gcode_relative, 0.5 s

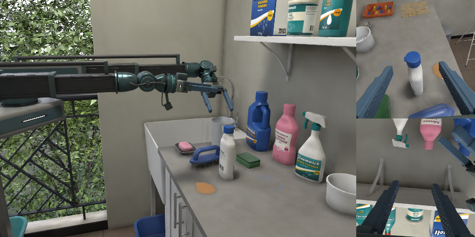R 734 474 1278, 72 68 -14, -69 73 0, 57. L 740 573 1179, 57 -60 -56, -73 -69 0, 80. Camera 1113 -463 1468, -46 84 -29, 88 48 1

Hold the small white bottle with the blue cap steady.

T1 G91 G1 X0.5 Y0.6 Z-48.9 A0.3 B0.0 C0.0 S57.0
T2 G91 G1 X0.1 Y-0.1 Z-49.0
